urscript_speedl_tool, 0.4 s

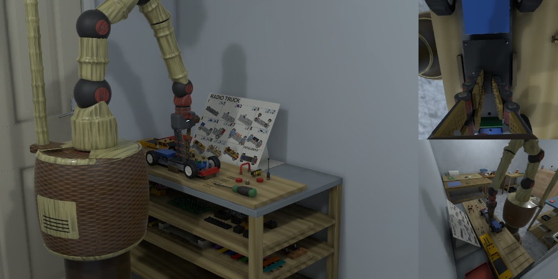R -109 621 2186, 0 100 0, 73 0 68, 16. Camera 697, 0 25 97, 100 1 0

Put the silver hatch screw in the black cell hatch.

speedl(in_tool([-0.046, 0.006, -0.118, 0.00, 0.00, -0.04]), a=5)
rq_move(230)
